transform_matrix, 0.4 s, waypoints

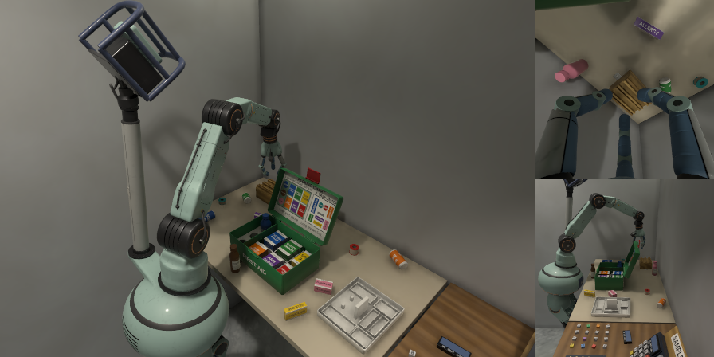R 525 202 207, 10 0 -100, -30 95 -3, 42, tips 0 -29 146, 25 14 147, -25 14 146. Base. Camera -372 -780 962, 57 64 -51, 75 -67 -1
matrix: -0.949 -0.299 0.096 0.525 -0.300 0.954 0.002 0.202 -0.092 -0.027 -0.995 0.207; gripper: 0.042; thumb: 0.000 -0.029 0.146; index: 0.025 0.014 0.147; middle: -0.025 0.014 0.146
base: 0.000 0.000 0.000

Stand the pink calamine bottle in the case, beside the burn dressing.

matrix: -0.898 -0.413 0.151 0.619 -0.417 0.909 0.002 0.169 -0.138 -0.061 -0.989 0.198; index: 0.025 0.015 0.147; middle: -0.024 0.014 0.146
